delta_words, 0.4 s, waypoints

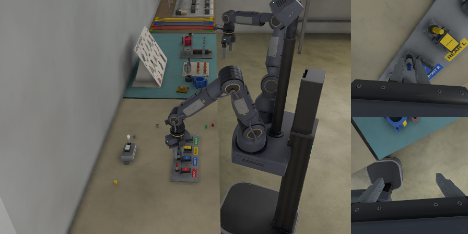R 290 931 2036, 0 100 0, 43 0 90, 110. L -20 1129 1322, 0 100 0, 89 0 45, 22. Base. Camera 1177, -2 57 82, 100 3 0

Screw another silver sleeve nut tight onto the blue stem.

R right 0 tipaway 0 L left 1 ccw 53 B500500500
